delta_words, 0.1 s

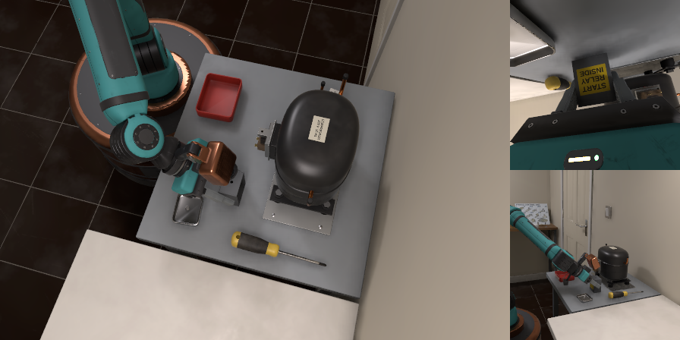R -71 821 284, 74 64 -20, 26 0 97, 55. Camera 864, -2 93 37, 100 3 0

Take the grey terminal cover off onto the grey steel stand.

R down 4 tipaway 0 open 17
